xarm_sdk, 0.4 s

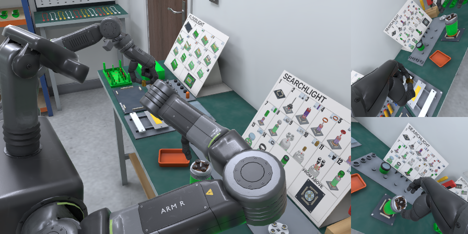R 462 -39 982, 5 -1 -100, 98 -17 6, 56, tips 15 11 124, 24 82 125, 6 82 125, -10 40 66, -21 39 60. L 494 351 1007, 0 0 -100, -77 64 0, 4, tips 18 -33 106, 18 -60 107, 6 -45 63, -11 -43 56, -22 -42 51. Base. Camera 33 -611 1533, 44 72 -53, 85 -52 0
right.set_servo_cartesian([461.8, -38.7, 981.8, 176.8, 0.2, 80.2])
right.set_gripper_position(492)
right.move_thumb(15.3, 11.5, 124.3)
right.move_index(23.6, 81.8, 125.3)
right.move_middle(6.0, 82.3, 125.4)
right.move_ring(-10.0, 40.3, 66.0)
right.move_little(-21.4, 39.1, 59.8)
left.set_servo_cartesian([493.6, 350.7, 1007.3, 179.9, -0.2, -129.9])
left.set_gripper_position(33)
left.move_thumb(17.7, -33.5, 105.7)
left.move_index(18.2, -59.6, 107.5)
left.move_middle(6.3, -44.7, 62.6)
left.move_ring(-10.5, -43.1, 55.8)
left.move_little(-22.0, -41.7, 50.8)
base.move(0.0, 0.0, 0.0)

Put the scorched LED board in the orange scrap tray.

right.set_servo_cartesian([461.9, -38.1, 975.8, 176.9, 0.2, 80.7])
right.set_gripper_position(497)
right.move_thumb(15.4, 11.2, 124.3)
right.move_index(24.3, 82.3, 125.7)
right.move_middle(6.0, 82.3, 125.6)
right.move_ring(-10.1, 40.5, 65.3)
right.move_little(-20.7, 39.1, 59.9)
left.set_servo_cartesian([493.3, 350.1, 1006.8, 179.9, -0.1, -129.9])
left.set_gripper_position(0)
left.move_thumb(16.8, -39.4, 102.7)
left.move_index(19.3, -52.8, 103.7)
left.move_middle(6.2, -44.8, 63.2)
left.move_ring(-10.7, -43.3, 55.6)
left.move_little(-21.6, -41.7, 50.7)
base.move(-0.2, -0.1, 0.0)
